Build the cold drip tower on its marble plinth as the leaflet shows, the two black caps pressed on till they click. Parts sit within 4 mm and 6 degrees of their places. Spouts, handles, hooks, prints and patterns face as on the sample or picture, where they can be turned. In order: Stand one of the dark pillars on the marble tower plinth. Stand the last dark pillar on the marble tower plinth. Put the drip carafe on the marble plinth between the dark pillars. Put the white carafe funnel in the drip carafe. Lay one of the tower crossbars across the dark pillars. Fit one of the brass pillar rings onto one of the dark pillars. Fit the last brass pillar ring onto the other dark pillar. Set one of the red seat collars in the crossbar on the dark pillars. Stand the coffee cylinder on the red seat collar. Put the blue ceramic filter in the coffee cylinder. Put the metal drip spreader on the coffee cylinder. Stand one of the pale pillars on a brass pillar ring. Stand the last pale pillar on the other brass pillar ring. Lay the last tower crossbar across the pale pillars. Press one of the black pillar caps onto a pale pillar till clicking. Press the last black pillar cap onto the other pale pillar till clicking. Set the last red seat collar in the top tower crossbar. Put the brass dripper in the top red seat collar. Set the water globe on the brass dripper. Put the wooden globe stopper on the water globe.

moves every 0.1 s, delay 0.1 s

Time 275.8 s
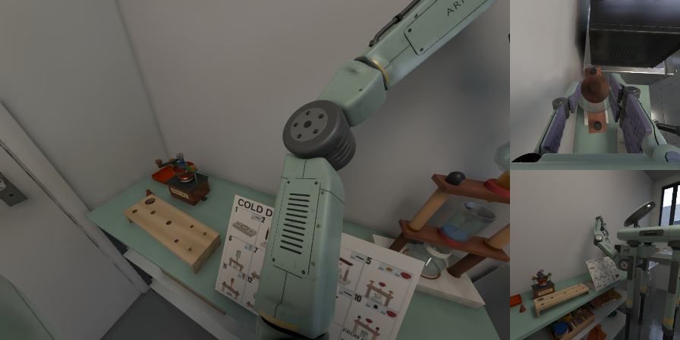C535 R624510315557578475460500409046e529527312

R474485511
R470493513
R470498514
R476500512
R483500507
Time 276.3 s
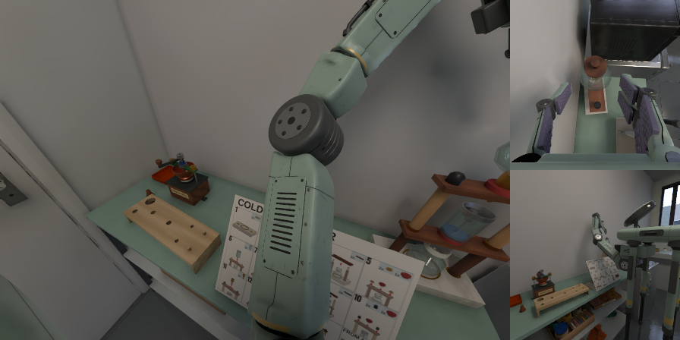C535 R610504321558578475460500408070e523525312

R492500502
R497501501
hold
hold
hold
